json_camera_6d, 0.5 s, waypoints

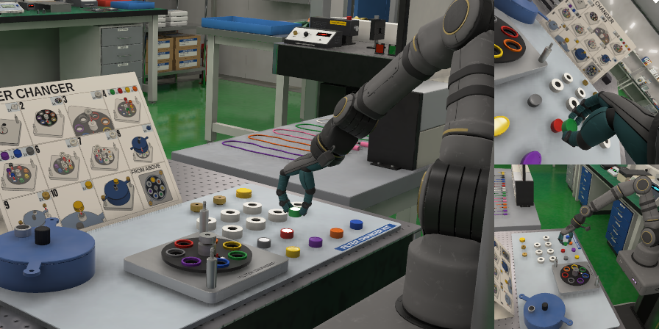R 90 80 1524, -4 96 26, -80 -18 57, 19, tips 13 23 104, 20 54 105, 6 54 105. Base. Camera 537, 4 -97 -26
{"arm": {"position": [0.090, 0.080, 1.524], "rotation": [-0.600, 0.188, -0.778, -0.799, -0.185, 0.572], "gripper": 0.019, "thumb": [0.013, 0.023, 0.104], "index": [0.020, 0.054, 0.105], "middle": [0.006, 0.054, 0.105]}, "base": [0.000, 0.000, 0.000]}

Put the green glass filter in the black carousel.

{"arm": {"position": [0.051, 0.072, 1.447], "rotation": [-0.230, 0.245, -0.942, -0.973, -0.092, 0.213], "gripper": 0.005, "thumb": [0.014, 0.034, 0.102], "index": [0.019, 0.049, 0.104], "middle": [0.005, 0.048, 0.103]}, "base": [0.000, 0.000, 0.000]}
